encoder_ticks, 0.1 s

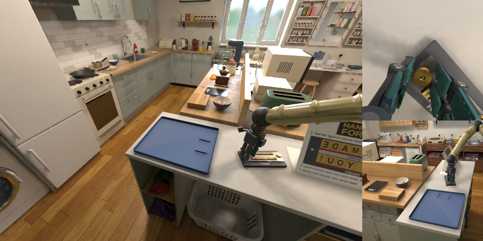R joints 137 52 26 118 -74 -58 15, 633 -355 935, 0 0 -100, 50 -87 0, 36. Torso joints 643. Base. Camera 138 -2 1507, 81 0 -59, -1 -100 0
3612,2644,2339,3391,1204,1387,2222,36,643,0,0,2048

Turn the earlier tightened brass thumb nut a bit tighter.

3625,2645,2340,3391,1214,1377,2218,36,643,0,0,2048
